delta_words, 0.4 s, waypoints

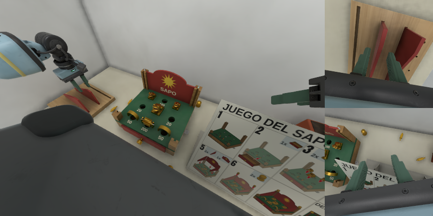R 294 182 167, 3 82 58, 100 0 -5, 49. L -412 377 438, 0 100 0, -53 0 -85, 34. Base. Camera 508, 0 78 62, 100 0 0

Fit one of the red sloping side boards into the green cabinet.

R right 0 L down 32 tipaway 0
